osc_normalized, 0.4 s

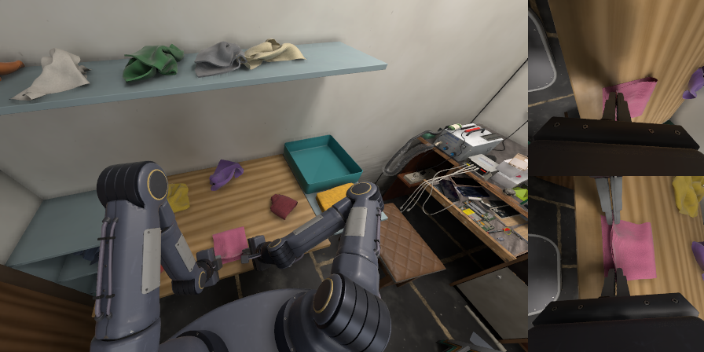R 357 -37 805, 45 46 -77, 86 0 51, 2. L 360 74 806, 50 -26 -83, 86 0 51, 3. Base. Camera 49 -23 1573, 65 -19 -73, -28 -96 0

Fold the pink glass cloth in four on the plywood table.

[-0.002, 0.001, -0.003, 0.000, 0.000, 0.000, 1.00, 0.005, 0.004, -0.004, 0.000, 0.000, 0.000, 0.91, 0.000, 0.000, 0.000]
